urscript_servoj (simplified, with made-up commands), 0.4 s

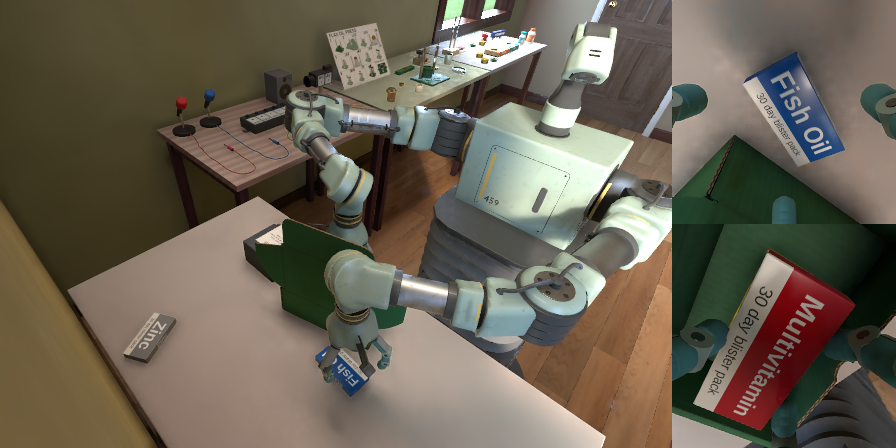R joints 101 48 -102 122 -117 100 25, 419 -214 120, 0 0 -100, -96 -29 0, 62, tips 0 -46 147, 30 18 146, -31 18 146. L joints 88 -3 -89 58 -126 112 24, 554 -61 91, -7 1 -100, 100 -2 -7, 104, tips 0 60 147, 52 -30 147, -52 -30 147. Torso joints 321. Base. Camera 883 187 763, -56 -53 -64, -71 71 4
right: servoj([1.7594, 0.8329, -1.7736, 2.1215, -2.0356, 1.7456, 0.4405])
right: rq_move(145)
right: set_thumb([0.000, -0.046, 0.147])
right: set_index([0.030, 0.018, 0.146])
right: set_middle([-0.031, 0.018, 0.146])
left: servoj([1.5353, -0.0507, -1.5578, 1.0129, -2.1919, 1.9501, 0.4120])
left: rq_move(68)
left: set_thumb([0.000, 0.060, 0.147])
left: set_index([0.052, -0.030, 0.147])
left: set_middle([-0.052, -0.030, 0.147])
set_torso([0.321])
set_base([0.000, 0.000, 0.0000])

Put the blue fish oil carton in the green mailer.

right: servoj([1.7674, 0.8311, -1.7810, 2.1205, -2.0289, 1.7404, 0.4420])
right: rq_move(171)
right: set_thumb([0.000, -0.035, 0.145])
right: set_index([0.025, 0.011, 0.144])
right: set_middle([-0.024, 0.011, 0.143])
left: servoj([1.4792, -0.0830, -1.5678, 1.0072, -2.2046, 1.9018, 0.4364])
left: rq_move(67)
left: set_middle([-0.052, -0.030, 0.146])
